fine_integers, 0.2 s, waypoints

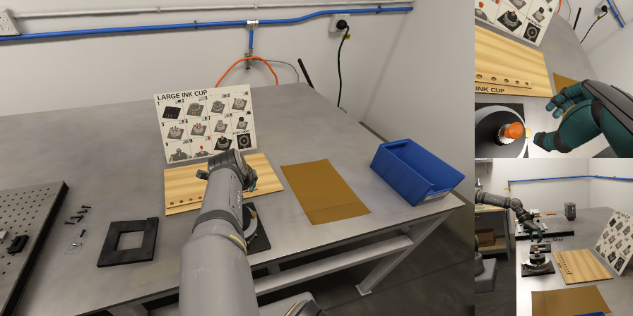R 411 4 180, 0 0 -100, 70 -71 0, 32, tips 13 17 105, 20 62 105, 5 62 105. Base. Camera 20 137 661, 73 -21 -65, -27 -96 0
41123,436,18033,-29061,-11865,-15,3220,1281,1689,10461,2050,6170,10510,483,6168,10497,0,0,0

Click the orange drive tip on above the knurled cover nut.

40769,-5586,19891,-29070,-11855,14,3252,1314,1744,10462,2047,6200,10506,481,6142,10544,8,2,1
